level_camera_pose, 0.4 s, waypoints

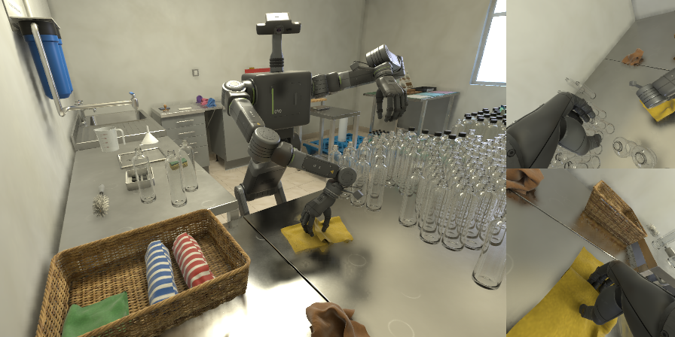R 209 588 818, -1 100 -1, -94 -1 -35, 37, tips 15 21 125, 21 73 126, 4 73 125, -13 74 122, -27 76 109. L 459 211 957, 0 100 0, -16 0 99, 31, tips 15 -24 125, 21 -70 126, 4 -70 126, -13 -71 121, -28 -73 109. Base. Camera 604, -2 38 93, 100 4 0
R552647455499600499406499465037t500500500i500500500m500500500r500500500l500500500 L615553489500600500484500599031t500500500i500500500m500500500r500500500l500500500 B500500500

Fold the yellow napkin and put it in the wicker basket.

R552648455499600499406499465032t501504499i500497500m500498500r500495500l500495500 L615553489500600500484500599032
